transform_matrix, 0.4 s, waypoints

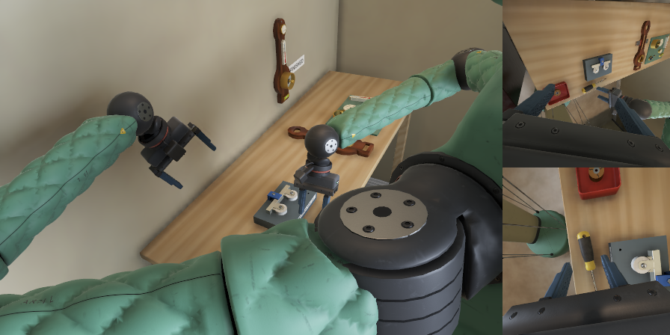R 510 -33 99, -15 28 -95, 88 48 0, 54. L 633 229 328, 2 -49 -87, 3 -87 49, 110. Camera -56 457 848, 69 -38 -61, -55 -83 -10
right matrix: -0.453 0.879 -0.151 0.510 0.833 0.477 0.279 -0.033 0.317 0.001 -0.948 0.099; gripper: 0.054
left matrix: 0.999 0.026 0.021 0.633 0.033 -0.868 -0.495 0.229 0.006 0.495 -0.869 0.328; gripper: 0.110

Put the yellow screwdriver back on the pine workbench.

right matrix: -0.452 0.879 -0.149 0.509 0.834 0.476 0.278 -0.031 0.316 0.001 -0.949 0.189; gripper: 0.096
left matrix: 0.999 0.027 0.022 0.633 0.034 -0.868 -0.495 0.229 0.006 0.495 -0.869 0.328
